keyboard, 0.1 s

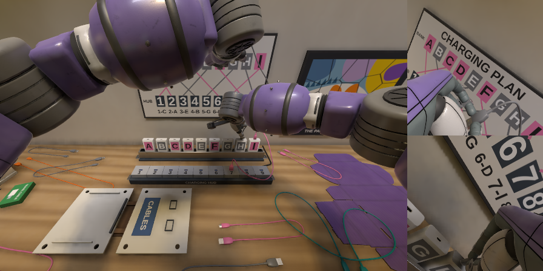R 156 320 507, 43 90 10, 5 -13 99, 0, tips 14 38 124, 16 53 126, 6 45 63, -10 43 56. L 86 43 455, 61 42 67, 74 0 -67, 4, tips 18 -33 106, 19 -59 107, 7 -45 63, -10 -43 56. Base. Head 0 33. Camera 442, 0 54 84, 100 0 0

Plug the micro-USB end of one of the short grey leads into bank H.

R> f2 s1 i2 e2 index 1 0 0 L> x4
